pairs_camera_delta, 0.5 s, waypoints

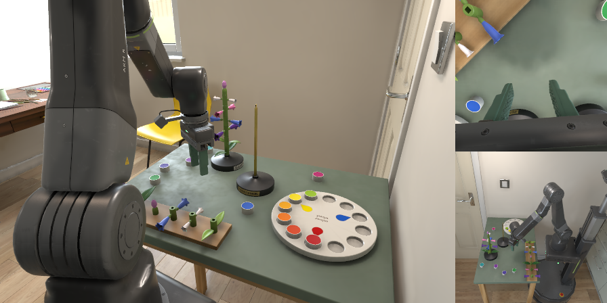R -77 39 771, 4 90 43, -49 -36 80, 50. Base. Camera 1258, -3 -90 -43

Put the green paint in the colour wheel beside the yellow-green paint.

position x=-130 y=-4 z=+70 rotation rx=+0.1 ry=-0.2 rz=+0.3 | base forward=+0 left=+0 turn_left=+0.0
